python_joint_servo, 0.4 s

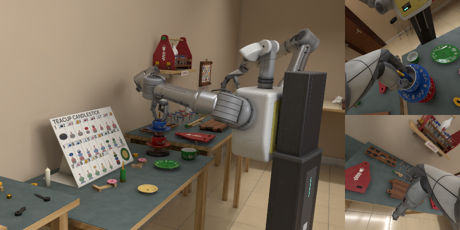R joints 7 145 -32 108 -22 29 156, 503 -488 330, 0 0 -100, 100 0 0, 104, tips 9 -10 133, 25 112 135, 7 113 135, -11 113 131. L joints 94 22 -68 54 128 -102 -94, 655 -19 195, 1 0 -100, 87 49 1, 16, tips 16 -34 134, 26 -67 135, 7 -66 134, -11 -47 60. Torso joints 560. Base. Camera -585 1363 570, 63 -76 -19, -76 -65 5
right.servo_j([0.125, 2.522, -0.551, 1.879, -0.380, 0.501, 2.717])
right.gripper.move(0.104)
right.move_thumb(0.009, -0.010, 0.133)
right.move_index(0.025, 0.112, 0.135)
right.move_middle(0.007, 0.113, 0.135)
right.move_ring(-0.011, 0.113, 0.131)
left.servo_j([1.641, 0.386, -1.185, 0.935, 2.233, -1.773, -1.644])
left.gripper.move(0.016)
left.move_thumb(0.016, -0.034, 0.134)
left.move_index(0.026, -0.067, 0.135)
left.move_middle(0.007, -0.066, 0.134)
left.move_ring(-0.011, -0.047, 0.060)
torso.move(0.560)
base.move(0.000, 0.000, 0.000)

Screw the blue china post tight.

right.servo_j([0.127, 2.525, -0.550, 1.880, -0.379, 0.502, 2.718])
left.servo_j([1.652, 0.312, -1.169, 0.830, 2.196, -1.910, -1.803])
left.gripper.move(0.001)
left.move_thumb(0.017, -0.064, 0.122)
left.move_index(0.023, -0.053, 0.130)
left.move_middle(0.006, -0.056, 0.130)
